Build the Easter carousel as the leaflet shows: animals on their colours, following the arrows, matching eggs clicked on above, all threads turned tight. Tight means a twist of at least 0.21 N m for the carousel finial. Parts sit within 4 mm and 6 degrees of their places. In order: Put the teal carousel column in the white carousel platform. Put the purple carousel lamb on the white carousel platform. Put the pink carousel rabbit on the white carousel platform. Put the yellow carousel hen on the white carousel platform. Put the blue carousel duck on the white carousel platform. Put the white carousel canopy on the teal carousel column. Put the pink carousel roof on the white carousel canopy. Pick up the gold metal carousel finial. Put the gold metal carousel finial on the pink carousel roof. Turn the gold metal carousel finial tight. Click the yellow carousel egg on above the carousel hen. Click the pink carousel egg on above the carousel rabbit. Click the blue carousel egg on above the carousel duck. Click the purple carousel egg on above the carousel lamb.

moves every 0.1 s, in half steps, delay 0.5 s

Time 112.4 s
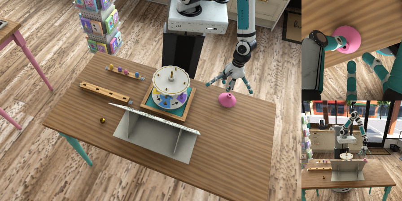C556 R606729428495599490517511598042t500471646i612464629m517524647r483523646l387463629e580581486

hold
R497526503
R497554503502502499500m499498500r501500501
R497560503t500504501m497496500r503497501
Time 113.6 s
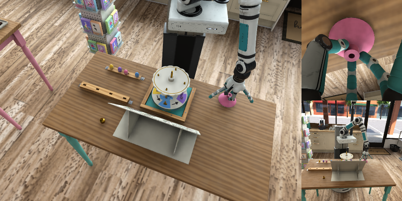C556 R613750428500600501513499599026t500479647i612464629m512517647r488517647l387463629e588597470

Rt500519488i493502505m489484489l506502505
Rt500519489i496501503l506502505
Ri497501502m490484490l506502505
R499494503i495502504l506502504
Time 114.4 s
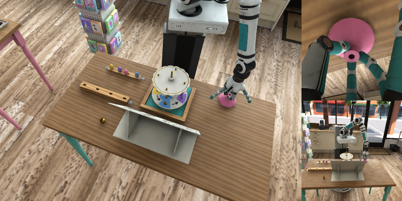C556 R613750428500600501513499599021t500482645i602467638m510515646r489515646l396466636e588597470

R447396505500516500500
R432398506500520500500l503501501
R422404507500524500500
R416410507500528500500l503501501
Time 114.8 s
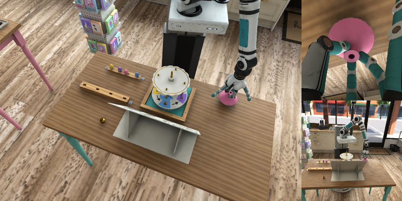C556 R612743428500600500514500599021t500481646i597468642m510515646r489515646l403469642e587594473

R409416505501530502500
R403422505501532502500
R399426507501534502500
R395432508502532499500
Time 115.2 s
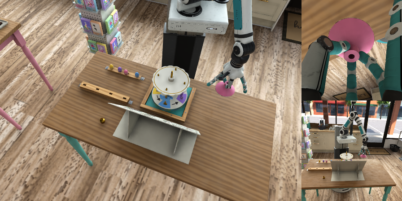C556 R600721429501600500527500596021t500481646i596469643m510515646r489515646l409470644e575580485

R392438507502532499500
R389444508501530502500
R387450508501528502500
R382456508501526502500
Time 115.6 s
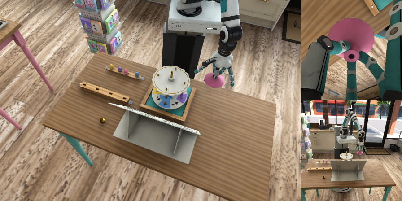C556 R581704430501600499548500588021t500481646i596469643m510515646r489515646l411471645e563571499

R382468508501524502500
R386480507501518502500
R409500505501512502500
R434514503501506502500
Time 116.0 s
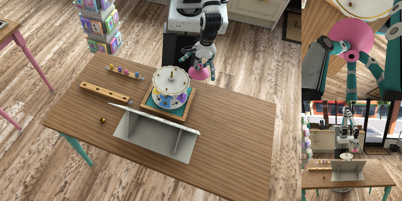C556 R558691431501600500567499574021t500481646i596469643m510515646r489515646l411471645e555567512

R465514503
R488504502
hold
hold
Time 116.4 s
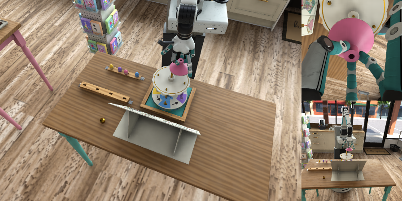C556 R534685433502600500578499563021t500481646i596469643m510515646r489515646l411471645e552566516

R499524503501500502500
R499546503503502503500
R499546503
R499534503
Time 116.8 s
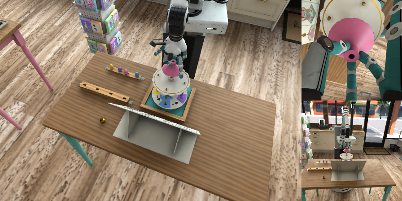C556 R528687433501600500579499562021t500481646i596469643m510515646r489515646l411471645e550567514

R499530503
R499534503
R499540503
R499546503
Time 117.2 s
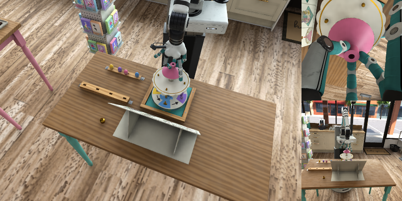C556 R528694433500600502579499561021t500481646i596469643m510515646r489515646l411471645e549568510

R499536503m490484489r511487490
R499522503
R499510503
hold
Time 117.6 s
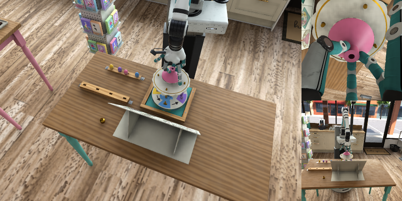C556 R528702433499600502579499561021t500481646i596469643m510515646r489515646l411471645e548569505

hold
R499500503t500515492i503499498m492488493r508490494
Rt500505498i501500499m497496498r503496498
Rt500499500i501500500m500501500r500501500
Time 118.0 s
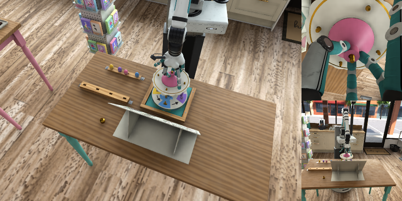C556 R528709433499600502579499561021t500481646i596469643m511515646r489515646l411471645e546571499

R499500503
Rt500499499i502499499m500500499r500500499
R499494503m500500499r499500499
R499474503t500497500i502499499m502503500r498502500l497499499
R495452504t500498500i503499498l496499498
R477432512500502500500t500495500i506498496m504505500r497504500l492497496
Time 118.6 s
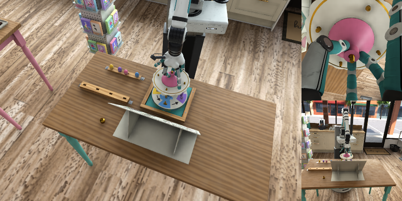C556 R528709433499600501579500561024t500480646i595470643m511516647r488516646l411471645e546571499

R450424521500506500500t500495500i507498495m504505500r497505500l487496492
R417438528500512500500t500496501r497504501l486495490
R389462529500514500500i509497492l488496491
R375484523500516500500l491497493
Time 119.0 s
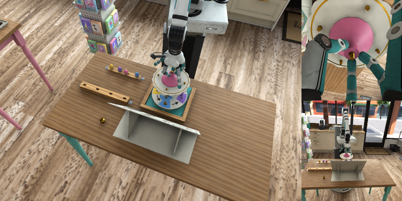C556 R527705433499600501579500561028t500477646i597469642m513518646r487518646l409470644e547570501

R370500514500520500500i506498495
R370516501501522502500l496499497
R372528488501522502500
R378538476501520502500i504499496
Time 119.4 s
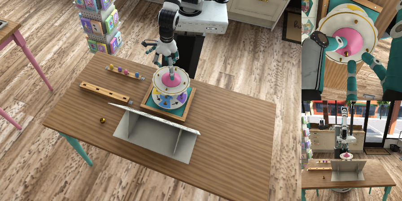C556 R514692438500600501583500556039t500472646i603467638m516523646r484522646l396466636e547567511

R382544464499520503500i504499496
R391552452499520503500
R399558443499518503500
R408564434499516503500
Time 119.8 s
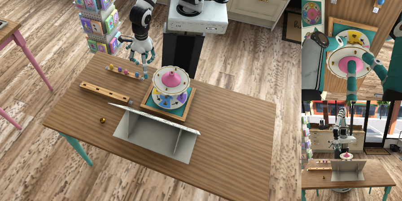C556 R487692440500600501590500544041t500472647i608465633m517523646r484523647l388463630e538570507

R416568427498514501500
R425574422
R435576419499504503500
R444578415
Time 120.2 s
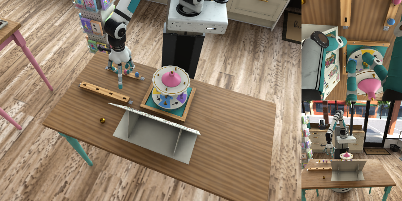C556 R462702431500600501595500530041t500472647i609465633m517523646r484523647l387463629e522580494

R454580419
R465582427
R476578436
R487570454
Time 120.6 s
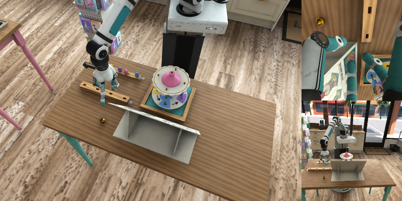C556 R444717415501600501598499522041t500472647i609465633m517523646r484523647l387463629e506599479

R494560470
R499536485
hold
hold
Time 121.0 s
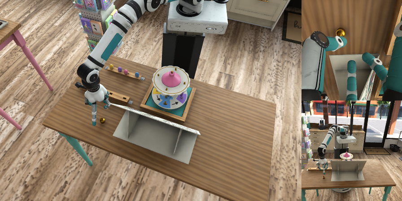C556 R434734399500600501598499521041t500472647i609465633m517523646r484523647l387463629e498625468

hold
hold
hold
R504498501
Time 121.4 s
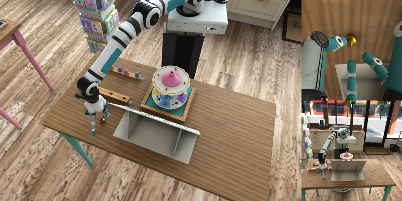C556 R432744393500600501598500521041t500472647i609465633m517523646r484523647l387463629e496643464

hold
R504498501
hold
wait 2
R503516501
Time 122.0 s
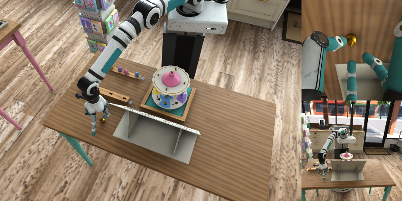C556 R433744393500600500598500522041t500472647i609465633m517523646r484523647l387463629e496643464

R503536501
R504548501499498498500
R503548501t500502500i504498496m499499500r501498500
R503542501t500505500m497496500r503496500
R503530501t500508500m495494500r505493500
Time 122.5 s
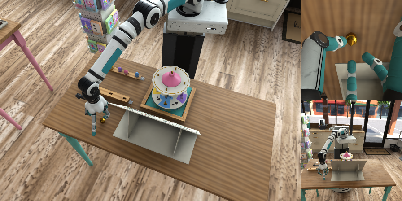C556 R433744393500600500598500522041t500472647i609465633m517523646r484523647l387463629e496643463

R503514501t500510500m494492500r506491500
Rt500505500m494492500r503495500
R503498503t500499500m497496500r501499499
Rt500512494i500500499m495492495r507491494l501500501
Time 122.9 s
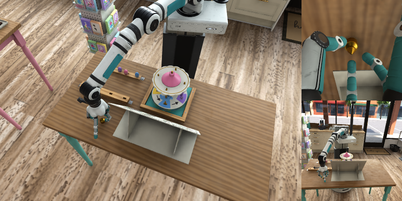C556 R433752392500600500597499522040t500472647i609465633m517523646r484523647l387463629e496652463

Rt500523486i498501502m490486489r513484488l504501504
R501498502t500523486i495502505m490486489r513484489l507502506
Ri494502505m489485489r512483488l507502506
Ri494502505l506502505
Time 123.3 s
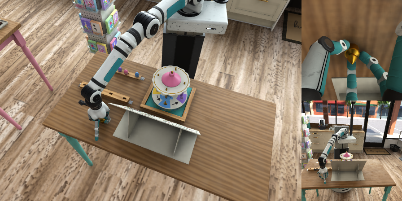C556 R433758392500600500597500522025t500480648i611464631m512517647r488516648l387463629e496656463

Ri495502504l506502505
Ri496501503l506502505
hold
hold
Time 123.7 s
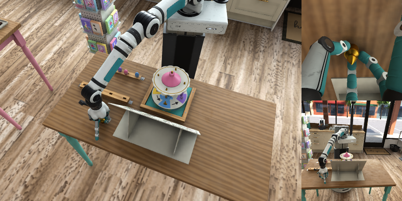C556 R433758392500600500597500522022t500482646i608465634m512516646r489516647l391464633e496656463

hold
hold
hold
hold
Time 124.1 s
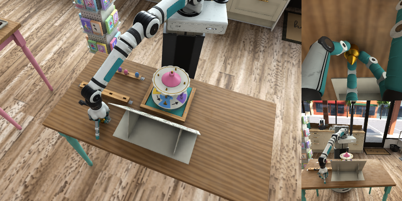C556 R433758392500600500597500522022t500482646i601467639m512516646r489516647l398467639e496656463

R501472504m488486489
R501444504
R504412507t500522486m487485488r512481487
R509396514t500523485m487484487r513480486
R511380526t500526483m486482486r515478485
R515378539t500528480m485480484r517477482
R523380551
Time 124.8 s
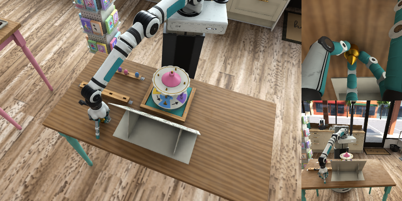C556 R433757393501600500597499522022t500482646i600467640m512516646r489516647l401467640e496654463

R531388561500498500500
R538396569500494500500
R546402575502488499500
R558412580502482499500
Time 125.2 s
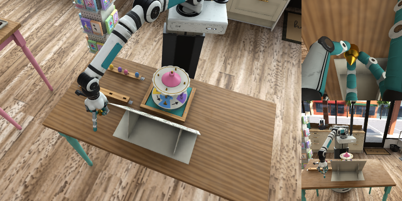C556 R434736395500600500597500522021t500482646i600467640m511516645r488515647l401467640e497632465

R567420581502478499500
R579430579502474499500
R589438576501472497500
R599448570501470497500
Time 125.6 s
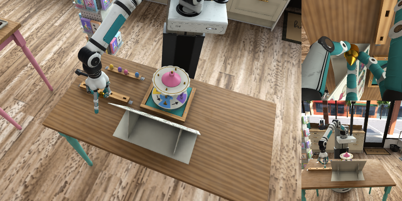C556 R440712407499600499597501524021t500482646i600467640m511515645r488515647l401467640e504605475

R605456562502468499500
R613464548502468499500
R620472538504468499500
R627482525503470497500
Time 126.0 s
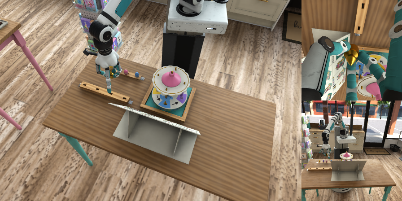C556 R454695424499600499592501539021t500482646i600467640m511515645r488515647l401467640e517584490

R628490512501470497500
R628500499499472498500
R625510488499474498500
R619524477501478497500
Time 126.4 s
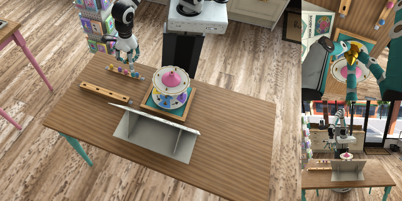C556 R473686436499600499583501556021t500482646i600467640m511515645r488515647l401467640e534571505

R606536469501480497500
R575546473501486497500
R544548481499492498500
R520532491499496498500t500528481m484481485r517476481
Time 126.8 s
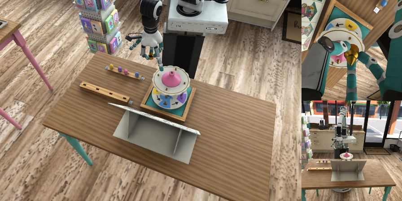C556 R504683440499600499566501575021t500483646i600467640m511515645r488515647l401467640e547567515

hold
hold
hold
hold
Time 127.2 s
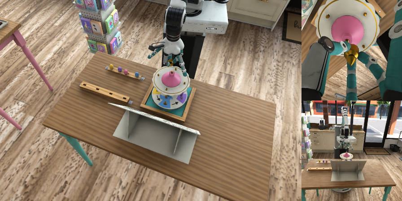C556 R526691435499600500555500583021t500483646i600467640m511515645r488515647l401467640e549567513

hold
R496500501
hold
R496500501
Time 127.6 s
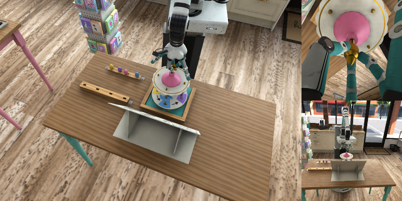C556 R528695433500600500554500584021t500483646i600467640m510516646r488515647l401467640e549568509

hold
hold
hold
R499508503
R497518503
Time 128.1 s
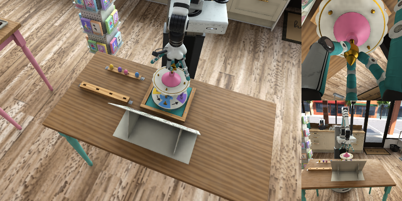C556 R528695433500600500554500584021t500483646i600467640m510516646r488515647l401467640e549568509

R497524503
R499524503
R499522503
R499518503t499527481m485480485r518476480
R499510503
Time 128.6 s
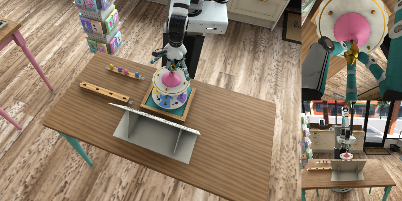C556 R528696433500600500554500584021t500483646i600467640m510516646r488515647l401467640e549568508

hold
hold
R499502503500530500500
R499502503500564500500
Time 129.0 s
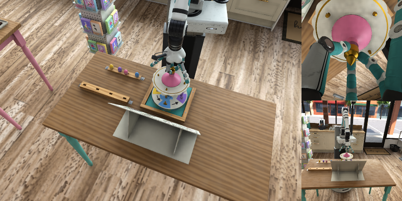C556 R527701433500600500554500584021t500483646i600467640m510516646r488515647l401467640e548569505

R499502503500588500500
R499502503500602500500
R499502503500608500500
R499502503500608500500
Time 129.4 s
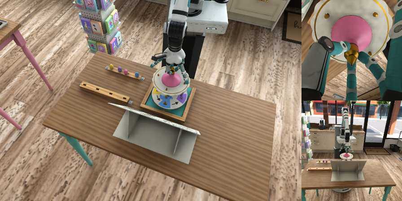C556 R527702433500600500554500584021t500482646i600467640m511516646r489515646l401467640e547569504

R499502503500608500500
R499502503500610500500
R499502503500610500500
R499502503500608500500
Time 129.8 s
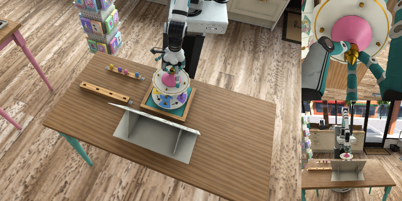C556 R527702433500600500592500540021t500482646i600467640m511516646r490516646l401467640e547569504

R499502503500608500500
R499502503500608500500t499527481m483481484r515475481
R499502503500606500500
R499502503500606500500
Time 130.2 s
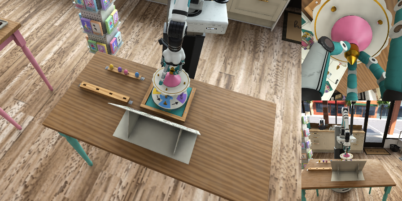C556 R527702433500600500592500461021t500482646i600467640m511516646r490516646l401467640e547569504

R499502503499604498500
R499502503499604498500
R499502503500604500500
R499502503500604500500
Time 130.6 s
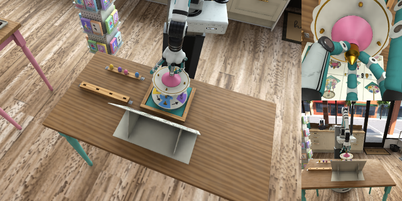C556 R527702433500600500546500411021t500482646i600467640m511516646r490516646l401467640e547569504

R499502503500604500500
R499502503500604500500
R499502503499604498500
R499502503499606498500
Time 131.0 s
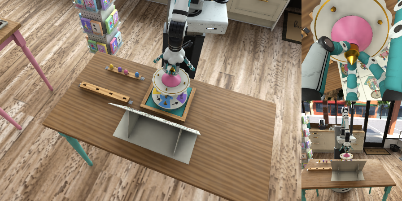C556 R528702433500600499461499408021t500482646i600467640m511516646r490515646l401467640e547569504

R499502503500608500500
R499502503500610500500
R499502503500610500500
R499502503500608500500
